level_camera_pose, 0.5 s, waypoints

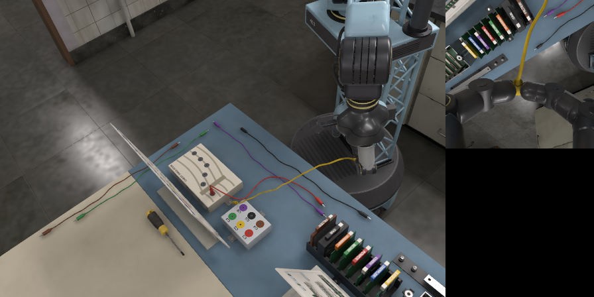R 210 751 559, 8 100 -2, -3 2 100, 4, tips 0 -16 158, 30 94 176, 0 11 161, -30 96 176. Base. Camera 1157, -10 77 63, 99 13 0
R553688390508600498497502600004t500500500i500500500m500500500r500500500 B500500500

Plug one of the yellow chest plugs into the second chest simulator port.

R568685411493600498488501599000t500513492m500479486
